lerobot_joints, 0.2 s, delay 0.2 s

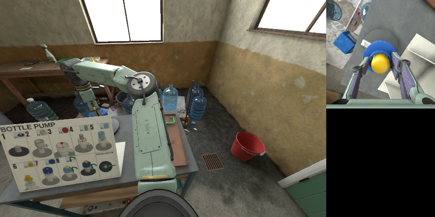R joints 2 112 -99 67 -67 91 124, 750 332 168, 0 0 -100, -86 -50 0, 55. Torso joints 605. Base. Camera 240 -8 584, 76 -7 -65, -10 -100 0
{"j1.pos": 2.0, "j2.pos": 112.0, "j3.pos": -98.5, "j4.pos": 67.4, "j5.pos": -66.5, "j6.pos": 91.0, "j7.pos": 123.7, "grip.pos": 46, "t1.pos": 605.2, "forward.pos": 0.0, "left.pos": 0.0, "turn_left.pos": 0.0}

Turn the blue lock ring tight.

{"j1.pos": 2.0, "j2.pos": 112.0, "j3.pos": -98.6, "j4.pos": 67.5, "j5.pos": -66.6, "j6.pos": 90.9, "j7.pos": 124.0, "grip.pos": 55, "t1.pos": 605.2, "forward.pos": 0.0, "left.pos": -0.1, "turn_left.pos": 0.0}
